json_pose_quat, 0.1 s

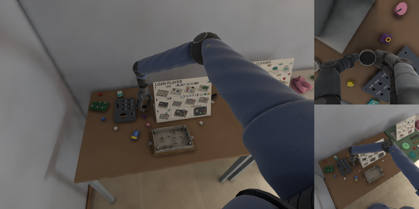R 916 -107 48, 0 0 -100, -49 87 0, 41, tips 0 -32 176, 15 31 178, -15 32 178. Base. Camera 137 -23 922, 66 -15 -74, -23 -97 0
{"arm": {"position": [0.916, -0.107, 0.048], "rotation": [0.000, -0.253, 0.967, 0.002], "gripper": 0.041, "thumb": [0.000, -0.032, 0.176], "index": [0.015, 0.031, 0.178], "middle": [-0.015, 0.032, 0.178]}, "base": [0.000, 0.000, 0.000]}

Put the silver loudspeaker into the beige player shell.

{"arm": {"position": [0.915, -0.107, 0.060], "rotation": [-0.001, -0.253, 0.967, 0.002], "gripper": 0.026, "thumb": [0.000, -0.018, 0.172], "index": [0.015, 0.020, 0.175], "middle": [-0.015, 0.019, 0.175]}}
